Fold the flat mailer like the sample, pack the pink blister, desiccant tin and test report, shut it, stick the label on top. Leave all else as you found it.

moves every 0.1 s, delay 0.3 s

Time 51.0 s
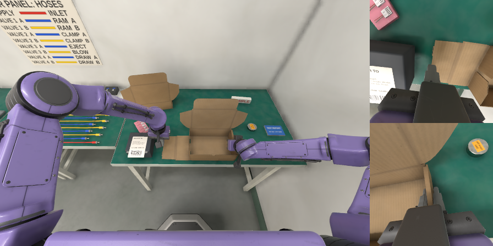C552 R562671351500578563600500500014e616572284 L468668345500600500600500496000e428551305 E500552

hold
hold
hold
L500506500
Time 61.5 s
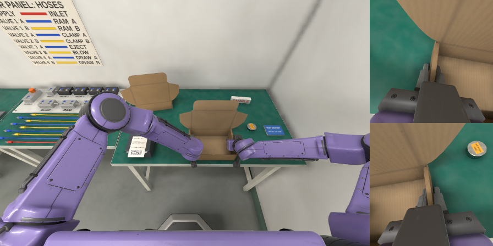C552 R562671352503578563600496500018e615573287 L505671352497578562600504499017e451566309 E500552

R502511502503501495500 L498510503504501504500
R502510502503502497500
R500508502503502501500 L500508503504500498500
R498505503503502506500 L502505503504500494500
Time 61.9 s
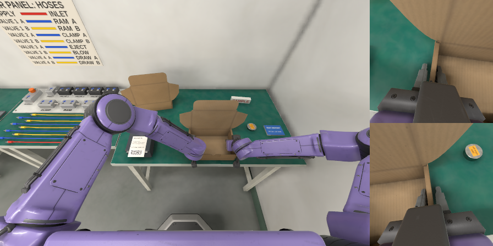C552 R563671352508578562599489501024e612572289 L504671352491578562599512499023e454566308 E500552

R497503503503502509500 L503503503503500490500
R496500503503502511500 L504500503503500489500
R497500503 L503500503503500491500
hold
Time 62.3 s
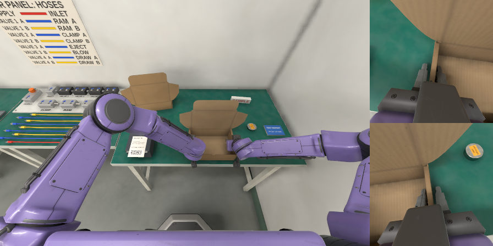C552 R562671352506578562600491501024e613572288 L504671352493578562600509499023e454565308 E500552

hold
hold
hold
R501500502501500500511 L500500502502500500511
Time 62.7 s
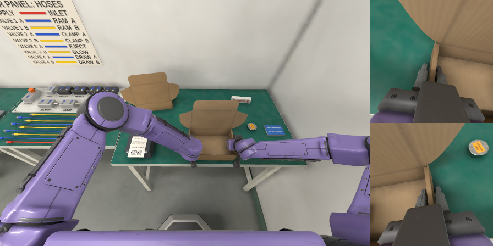C552 R561670351500578563600500500024e615572285 L505670351500578563600501500023e450565308 E500552

R501495502 L501495502
R502477502 L501477502
R502457501 L501456501
R503441500 L498439500
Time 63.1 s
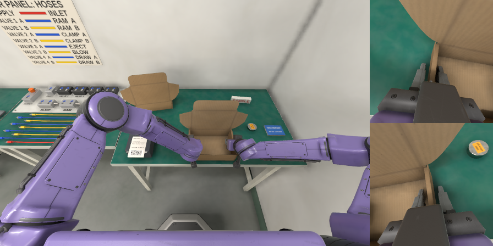C552 R561670351500577564600500500035e616573284 L505670351500577563600500500034e450565307 E500552

R506436498500500499538 L493435498500500499540
R516443496497500499500 L483443496497497499540e468458490
R527456495493500499500 L470456494493494498512
R542472492489501500500 L454472492489490497500
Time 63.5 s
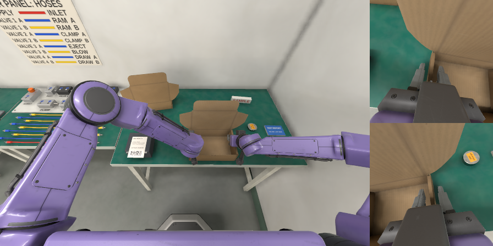C552 R562658351500577564600500500048e618568280 L505658351500577564600500500048e448557306 E500552

R554484490486501500500 L441485489486488496500
R563493488484500501500 L433494488484487495500
R565499489483500501500 L429500490483486495500
R559504497482500501500 L430504498483485495500
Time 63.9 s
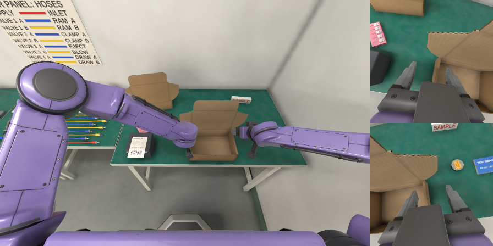C552 R570645350501581559600499500073e624562269 L496644350498581559600498506075e438545303 E500552

R551507509482500500500e497494506 L434506509483485495500
R539511527481500500500e483481538 L438510522482485495500
R527513543481500500500e470478561 L442512534482485495500
R516515556482500500500e458482575 L445514542483485495500
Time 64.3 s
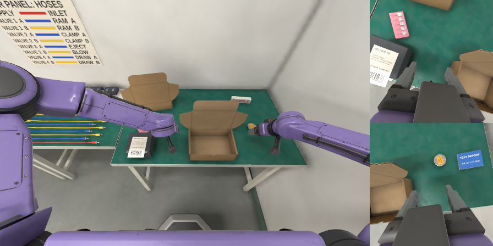C552 R589644347500590544600500500073e630565257 L475644348495590544598495520075e419542299 E500552

R508515563483500500500e450497579 L447514546483486495500
R504515564484500500500e444513577 L450513546484486495500
R503515562484500500500e438529572 L451512545484487495500
R500512547488500501500 L452512545485486495500
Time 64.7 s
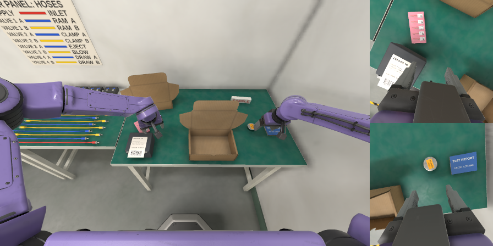C552 R598648359500597525600500500073e623559270 L458647357495596526593495536075e407547297 E500552

L452512546485487495500
R498504512 L463509536488489496500
L477504522
hold
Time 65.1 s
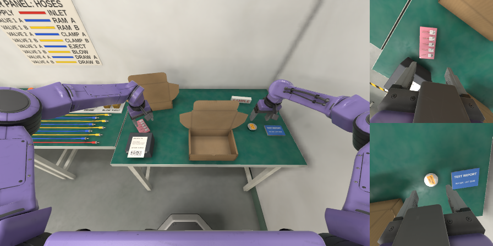C552 R599652376500600509600500500073e606564292 L443651371497600508587498550075e407557300 E500552

hold
hold
hold
hold
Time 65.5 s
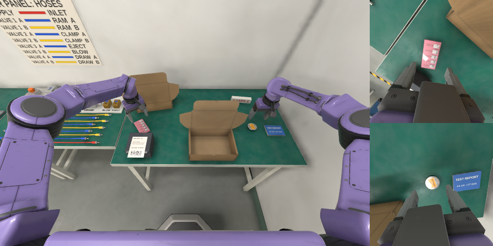C552 R599652378500600508600500500073e602567296 L435652378500600500583500556075e412566304 E500552

hold
L500499499
R500500498 L499499498
hold
hold
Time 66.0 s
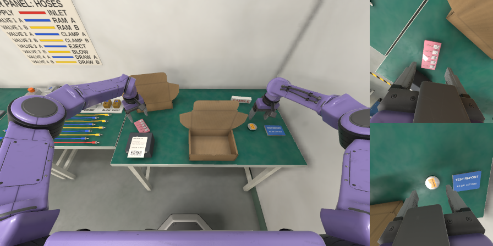C552 R599652378500600508600500500073e602567295 L435652378500600500582500557075e413566304 E500552

hold
hold
L498521500500500500503
L496541500
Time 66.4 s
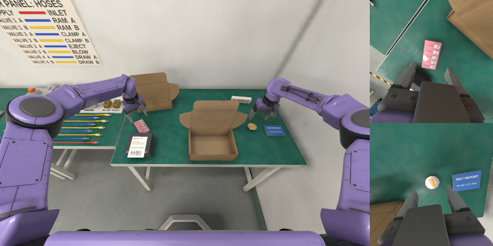C552 R599652378500600508600500500073e603567295 L435652378500600500582500557075e412565304 E500552

L496557500
R500500500 L497558501
L499547501
L500535500500500500497
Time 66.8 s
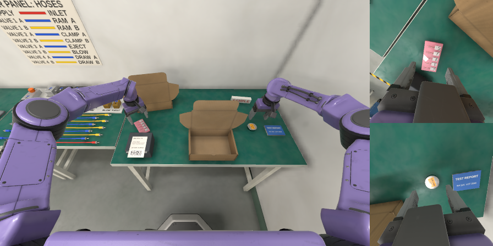C552 R599652378500600508600500500073e603567295 L434658378500600500582500557078e412568304 E500552

L500520499
L500511499500500500497
hold
L500502500501500500497
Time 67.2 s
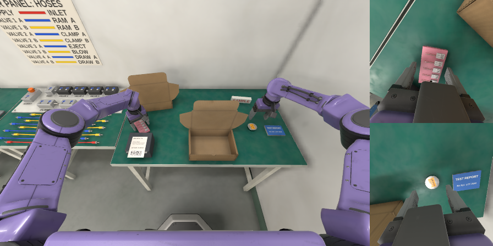C552 R599652378500600508600500500073e603567295 L434673378500600499582501557075e416579305 E500552

hold
L500500500501500500497
L499500500500500500500
L499500500500500500497
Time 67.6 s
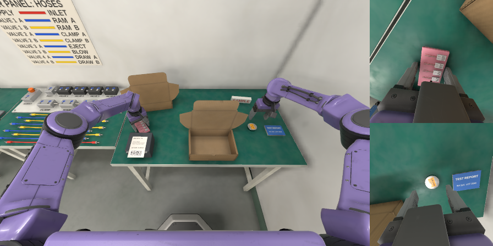C552 R599652378500600508600500500073e603567295 L434675378500600500582500557069e417581305 E500552

hold
L500500500500500500497
hold
L500500499500500500497
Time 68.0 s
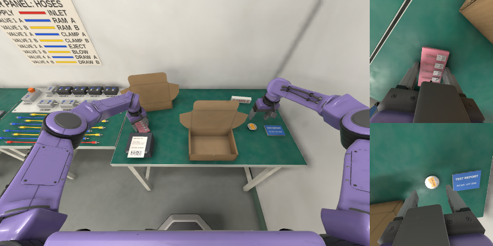C552 R599652378500600508600500500073e603567295 L434675378500600500582500557063e417581306 E500552

hold
L500500500500500500497
L500500500
L500500500500500500497
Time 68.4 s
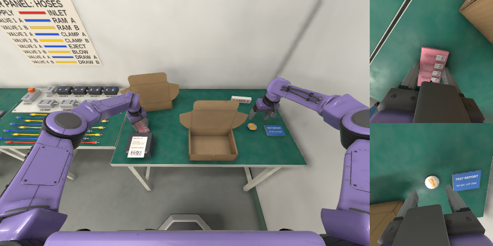C552 R599652378500600508600500500073e603567295 L434675378500600500582500557058e417581306 E500552

hold
L500500500500500500497
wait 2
L500478500
L500455500
L500435500
L501428498
L506433493
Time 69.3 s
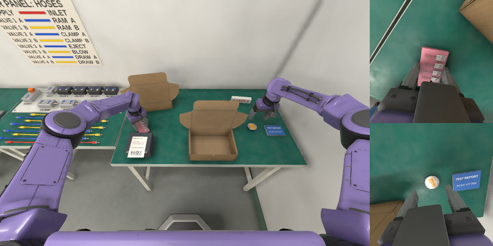C552 R599652378500600508600500500073e603567295 L434673378500600500582500557057e417580305 E500552

L513442486499502500500
L524458475499505500500
L535473465499509500500
L544486456499511500500
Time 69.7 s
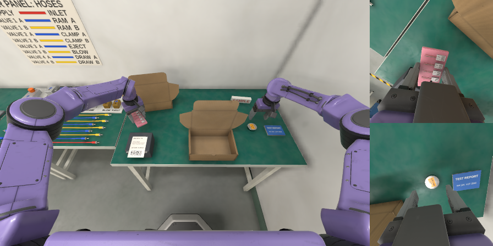C552 R599652378500600508600500500073e603567295 L435652377500600501582500557057e411567304 E500552

L549494450500512500500
L552499447500512500500e499480494
L553500446500513499500
L554501448499513499500
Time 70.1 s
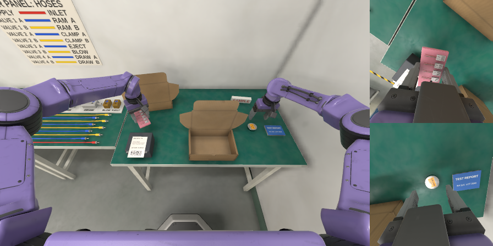C552 R599652378500600508600500500073e603567295 L445644367500600500587500549057e407557300 E500552

L556502451499513499500
L559504459499512500500
L562505469499512500500
L567507483500512500500
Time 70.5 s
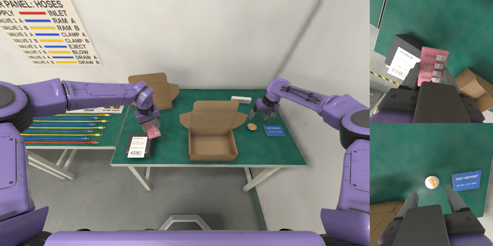C552 R599653378500600508600500500073e603567295 L461644352500600500593500537057e407552298 E500552

L571509493500513500500
L574510501500513499500
L575511504500513499500
L575511505500512499500
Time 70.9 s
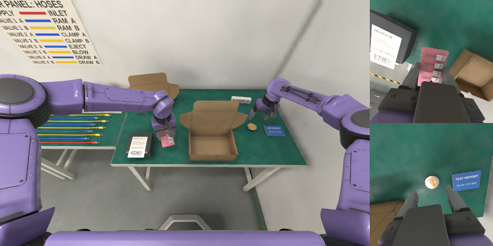C552 R599653378500600508600500500073e603567295 L479645343499600500597501525057e416551302 E500552

L575511505500512499500
L575511505500512499500
L572510505500512499500
L554507504
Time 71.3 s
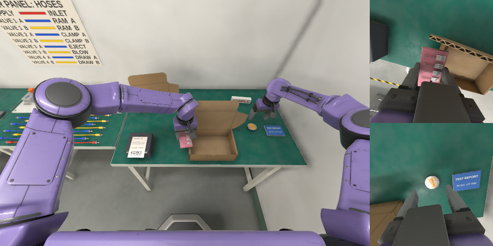C552 R599653378500600508600500500073e603567295 L502649344500600500599501512057e434556306 E500552

hold
L513501501501502499500
hold
hold
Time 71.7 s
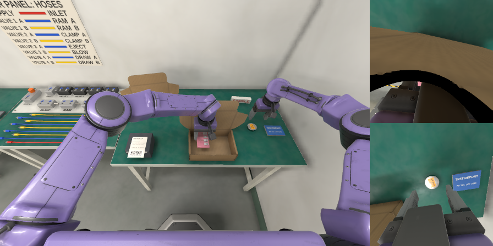C552 R599653378500600508600500500073e602567295 L522652345500600499600500501057e453565306 E500552

hold
hold
hold
R500520499 L500520501
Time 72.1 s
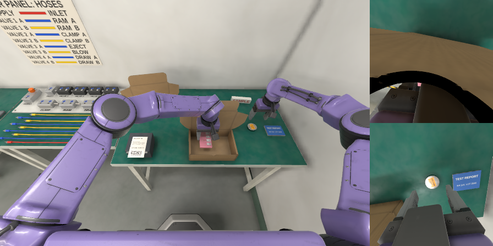C552 R599653378500600508600500500073e603567295 L524652345500600500600500500057e456566306 E500552

R501540499 L500539502
R501556499 L500553502
R501558500 L500553502
R501547500 L500544501
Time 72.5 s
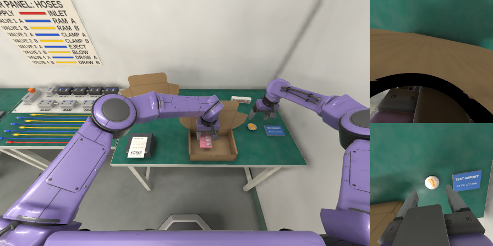C552 R599655378500600509600500500073e603567296 L524654345501600500600499500057e456566306 E500552

R500534499501500500497 L500534499
R499519499 L500523499
R499510499500500500497 L499515499
R500505500500500500497
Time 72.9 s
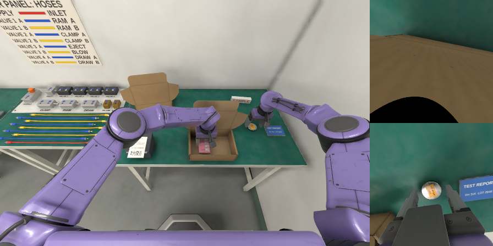C552 R599672377500600508600500500071e598578298 L524670345500600499600500500057e460579305 E500552

R500502500500500500497
L500501500
R500499500500500500497 L500500500500501500512
hold
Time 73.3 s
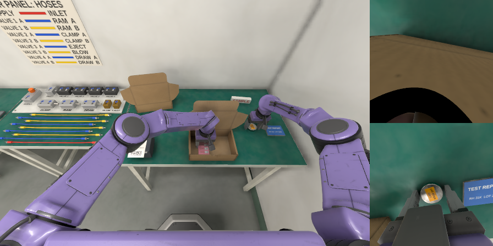C552 R599675378500600508600500500065e597580299 L524674346500600500600500500057e461582305 E500552

R500500500500500500497
hold
R500500500500500499497
L500500499
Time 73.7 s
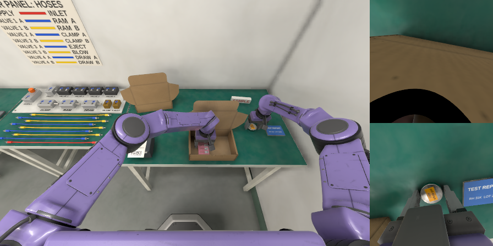C552 R600675378500600508600500500059e597580299 L524674346500600500600500499069e461582305 E500552

R500499500500500500497
hold
R500500500500500500497
hold
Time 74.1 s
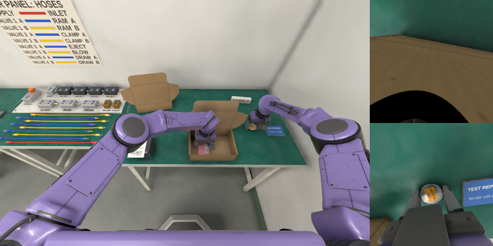C552 R600675378500600508600500500053e597580299 L524674346500600500600500499069e461582305 E500552

R500500500500500500497 L500498500
L500491500e501490501
R500500500500500500497 L500484500
L500484500
hold
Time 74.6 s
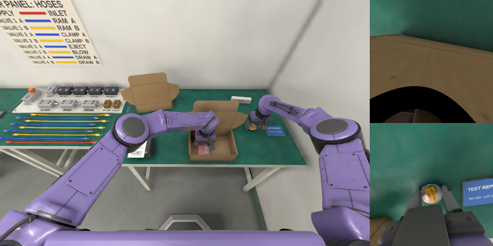C552 R600675378500600508600500500053e597580299 L524674346500600500600500499069e461582305 E500552

hold
hold
hold
R500477500e510487495 L498478499
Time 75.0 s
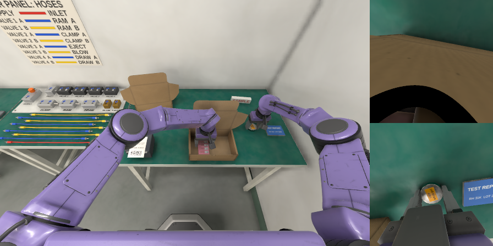C552 R600675378500600508600500500053e597580299 L524670346500600500600500499069e461578305 E500552

R499453500 L497456498
R499432500 L495436496
R499425496 L493431494502502500497
R499432487 L487444494514512500500
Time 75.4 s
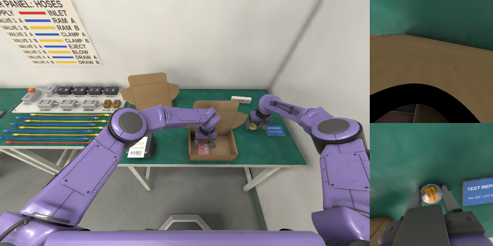C552 R599673377500600508600500500053e597580299 L524668345500600500600500499069e460577305 E500552

R498443475 L481461495527524498497
R496462458e535467462 L475476495535532494500
R495477443e541475452 L473482493535535489497
R493490431 L473484490529534484500
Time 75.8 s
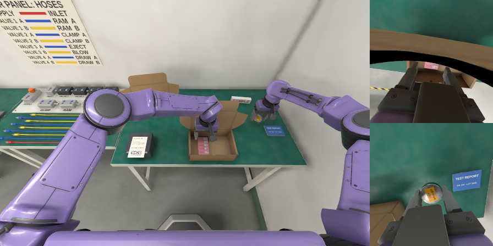C552 R599652376500600509600500500053e603567295 L521649344501600506600500494063e454563306 E500552

R489497427 L473485488522533482497
R480502433 L473486488516530480500
R469505444 L473486490512528479497
R454507462e505496490 L473487492509526479500
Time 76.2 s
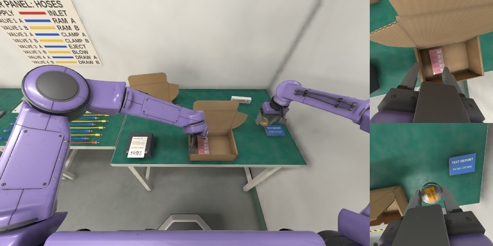C552 R598644360501600509600500500053e614557282 L513643344519590538592498460057e438548304 E500552

R441509478e490494513 L472488495507524479497
R431511492 L472488498505524480500
R425512500 L472489500505523481497
R422512504e459488546 L472488503505524484500
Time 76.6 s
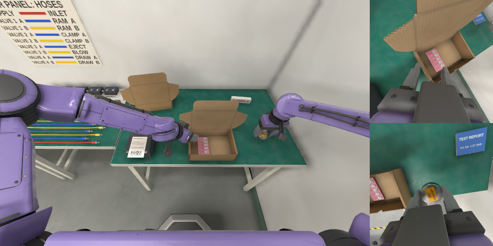C552 R587645344500600509600500500053e621555271 L504638341552576539572486432051e409549299 E500552

R421512505e454491546 L472488505505526488497
R421512505e450495545 L472487507505531496500
R424511505e450497540 L472488509504535507497
R443509503e462500529 L472489510504540524500
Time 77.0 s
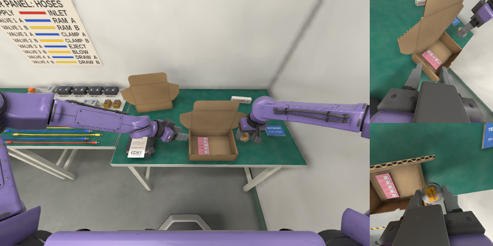C552 R567648344501600508600499500053e614552281 L497635341571564529552479417045e401548293 E500552

R466505502 L471491510505541538500
L471490511508533544500
L473490511510521541500
L480491509509511529500
